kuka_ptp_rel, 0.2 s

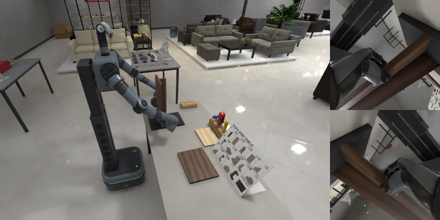R joints 31 32 -51 44 143 -94 141, 449 -97 882, 32 95 3, -95 32 -7, 13, tips 17 34 123, 25 63 124, 6 63 124, -14 60 121. L joints 34 28 -53 39 144 -95 141, 450 76 880, 29 -96 4, 96 29 4, 13, tips 17 -33 123, 25 -62 124, 6 -62 123, -14 -60 120. Torso joints 821. Base. Camera 176 -1366 1799, 20 81 -56, 97 -25 -1

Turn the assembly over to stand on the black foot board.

R: PTP_REL {A1 0.46, A2 -1.01, A3 0.18, A4 -2.04, A5 -0.41, A6 -0.81, A7 -0.50}
R: GRIP(0.0)
L: PTP_REL {A1 0.57, A2 -1.38, A3 0.26, A4 -2.65, A5 -0.55, A6 -0.98, A7 -0.65}
L: GRIP(0.0)
